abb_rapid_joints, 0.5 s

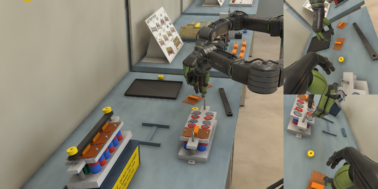R joints 86 49 -88 110 79 -54 14, 479 -109 120, 0 -1 -100, 64 77 -1, 28, tips 15 26 125, 24 68 126, 6 68 125, -10 40 66, -22 39 60. L joints 96 50 -94 110 100 -53 -11, 449 107 152, -1 1 -100, -37 93 1, 29, tips 15 -24 124, 24 -68 125, 6 -68 125, -10 -40 66, -22 -39 59. Torso joints 427. Base. Camera 460 1640 822, 14 -90 -40, -99 -14 -4
T_ROB_R: MoveAbsJ [85.5,48.9,-87.7,110.2,78.5,-54.3,13.7], vmax, fine, tool0;
T_ROB_R: g_MoveTo 27.5;
T_ROB_R: Set_thumb [14.6,25.9,124.7];
T_ROB_R: Set_index [23.9,68.4,125.6];
T_ROB_R: Set_middle [6.3,68.4,125.4];
T_ROB_R: Set_ring [-10.0,40.3,66.3];
T_ROB_R: Set_little [-21.5,38.6,60.0];
T_ROB_L: MoveAbsJ [95.6,50.2,-94.4,109.9,99.9,-52.7,-11.2], vmax, fine, tool0;
T_ROB_L: g_MoveTo 29.1;
T_ROB_L: Set_thumb [15.4,-23.9,124.0];
T_ROB_L: Set_index [23.6,-68.2,125.2];
T_ROB_L: Set_middle [5.8,-67.7,124.9];
T_ROB_L: Set_ring [-10.2,-40.2,66.0];
T_ROB_L: Set_little [-21.6,-39.2,59.5];
Set_torso [427.2];
Set_base [0.0,0.0,0.0];

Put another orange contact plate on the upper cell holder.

T_ROB_R: MoveAbsJ [79.5,61.1,-82.8,98.1,112.4,-63.2,-50.7], vmax, fine, tool0;
T_ROB_R: g_MoveTo 27.6;
T_ROB_R: Set_thumb [14.8,25.7,124.8];
T_ROB_R: Set_index [23.9,68.6,125.9];
T_ROB_R: Set_middle [6.3,68.0,125.4];
T_ROB_R: Set_ring [-10.0,40.4,66.3];
T_ROB_R: Set_little [-21.3,38.6,60.0];
T_ROB_L: MoveAbsJ [88.1,21.4,-90.7,83.8,112.4,-59.1,-42.9], vmax, fine, tool0;
T_ROB_L: g_MoveTo 27.5;
T_ROB_L: Set_thumb [15.4,-26.0,123.9];
T_ROB_L: Set_index [23.6,-68.8,125.2];
T_ROB_L: Set_middle [5.9,-68.5,124.8];
T_ROB_L: Set_ring [-10.3,-40.3,66.0];
T_ROB_L: Set_little [-21.1,-39.2,59.7];
Set_base [0.0,0.2,0.0];
